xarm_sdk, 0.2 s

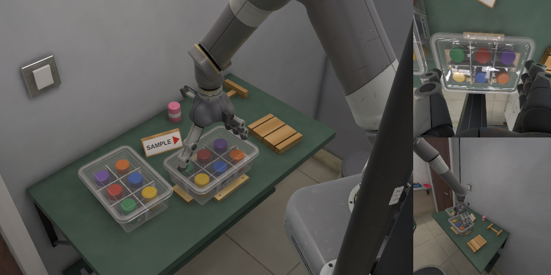R 471 234 111, 0 0 -100, 45 -89 0, 152, tips 0 -101 171, 30 98 174, 0 99 173, -30 98 174. Base. Camera -369 475 930, 72 -20 -67, -28 -96 -2
arm.set_servo_cartesian([471.1, 234.0, 111.2, -179.9, 0.0, 26.9])
arm.set_gripper_position(850)
arm.move_thumb(0.0, -100.6, 171.0)
arm.move_index(30.3, 98.0, 173.7)
arm.move_middle(0.0, 98.8, 173.0)
arm.move_ring(-30.3, 98.1, 173.6)
base.move(0.0, 0.0, 0.0)

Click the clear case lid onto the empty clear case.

arm.set_servo_cartesian([469.6, 232.6, 88.9, -179.9, 0.1, 27.1])
arm.move_thumb(0.0, -101.3, 170.9)
arm.move_index(30.3, 98.1, 173.7)
arm.move_middle(0.0, 98.9, 172.9)
arm.move_ring(-30.3, 98.2, 173.5)
